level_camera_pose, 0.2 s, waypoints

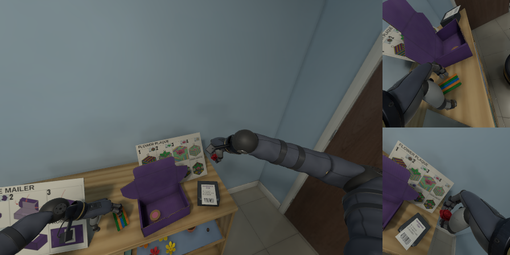R 107 396 444, -5 98 17, -29 -18 94, 21, tips 14 26 124, 23 61 125, 6 64 125, -10 41 59, -21 40 54. L -368 643 299, 1 100 0, -75 0 -66, 70, tips 15 -5 124, 24 -89 126, 6 -89 125, -10 -40 66, -22 -39 60. Base. Camera 725, 0 48 88, 100 0 0
R527599361495598517471482594021t500500500i500500500m500500500r500500500l500500500 L408661325501600500425500434070t500500500i500500500m500500500r500500500l500500500 B500500500

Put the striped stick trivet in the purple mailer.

R527599361495598517471482594007t500505499i500499500m500497499l501500500 L408663325500600500425500434070l501499499
